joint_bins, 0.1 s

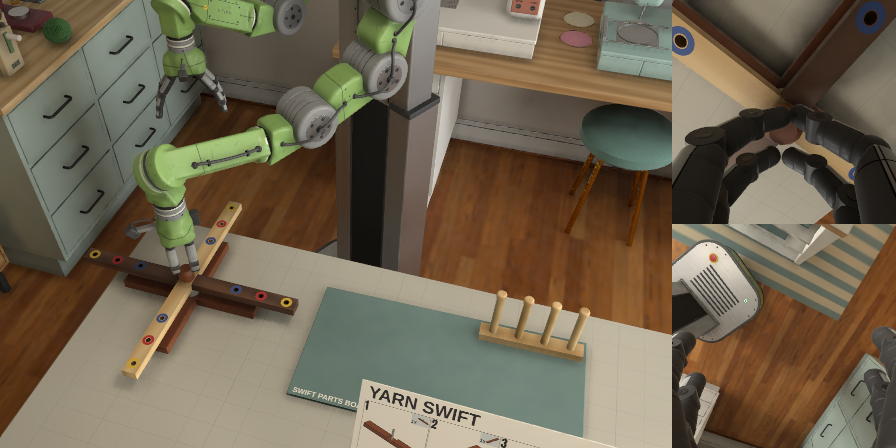R joints -2 -60 90 91 108 163 142, 336 -188 1065, 4 4 -100, 84 -54 2, 126, tips 18 -74 147, 18 74 147, -18 74 147, -18 -74 147. L joints -8 14 45 40 137 123 -147, 581 116 952, 0 0 -100, -39 -92 -1, 0, tips 19 11 147, 18 -3 143, -18 -10 146, -18 7 145. Torso joints 818. Base. Camera 968 1012 1991, -47 -52 -71, -74 68 -1

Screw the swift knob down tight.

128 128 128 128 128 128 128 255 128 128 128 128 128 128 128 128 128 128 128 128 128 130 123 133 127 131 168 4 128 128 128 128 126 129 128 128 128 128 129 128 128 128 128 128
